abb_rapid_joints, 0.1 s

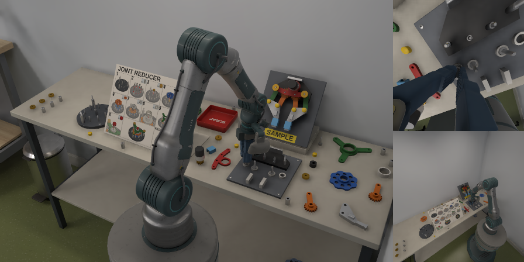R joints -1 23 122 3 38 -148, 461 16 896, -5 3 -100, -55 -84 0, 6. Torso joints 143. Base. Camera -535 -681 1911, 59 56 -59, 66 -75 -5
MoveAbsJ [-1.0,22.6,122.3,3.0,37.7,-148.1], vmax, fine, tool0;
g_MoveTo 6.3;
Set_torso [143.4];
Set_base [0.0,0.0,0.0];

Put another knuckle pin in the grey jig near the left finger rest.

MoveAbsJ [-1.1,22.9,122.4,3.1,37.4,-148.1], vmax, fine, tool0;
g_MoveTo 0.4;
